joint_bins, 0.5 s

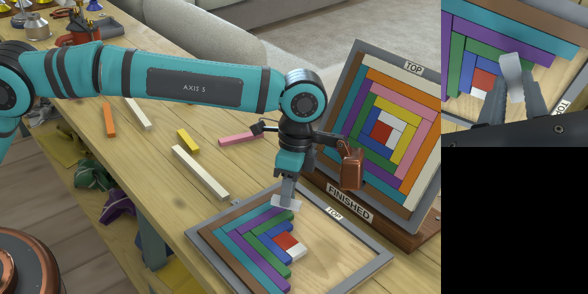R joints 33 29 67 -9 87 17, 768 -507 78, -13 -11 -99, 75 63 -17, 20. Base. Camera 329 -1047 719, 37 71 -60, 88 -47 -1

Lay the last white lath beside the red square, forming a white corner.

136 148 99 126 153 190 0 128 128 128
